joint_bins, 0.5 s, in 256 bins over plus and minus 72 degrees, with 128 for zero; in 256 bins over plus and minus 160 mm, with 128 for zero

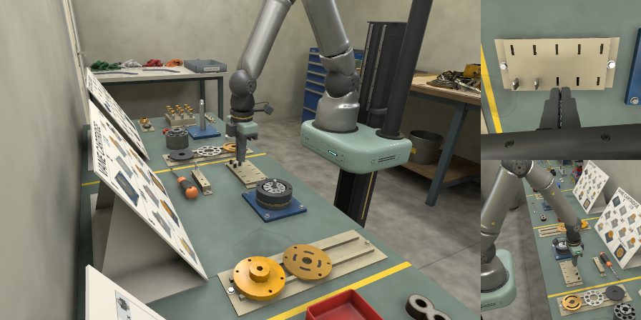R joints 0 26 6 126 -6 28 8, 440 38 66, 0 0 -100, -6 100 0, 2. Torso joints 515. Base. Camera 816 794 447, -40 -81 -42, -90 44 2

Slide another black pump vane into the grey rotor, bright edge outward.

133 121 150 123 118 143 74 0 128 128 128 128
